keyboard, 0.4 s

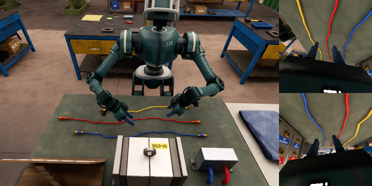R -30 697 549, 64 77 -4, -15 18 97, 45. L 187 690 614, -41 88 26, -23 17 -96, 45. Base. Camera 1639, 1 67 74, 100 -2 0

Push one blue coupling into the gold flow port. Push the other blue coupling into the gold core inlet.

R> a39 f23 s13 q1 j16 L> d33 f19 s22 k4 l13
